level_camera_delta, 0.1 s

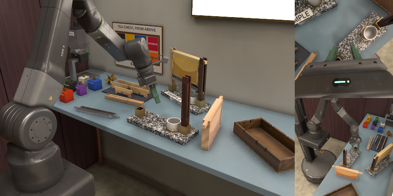R 26 450 1029, 31 95 5, 19 -1 -98, 45. Camera 563, -1 40 92, 100 2 0

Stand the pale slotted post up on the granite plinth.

R480506524496471512503
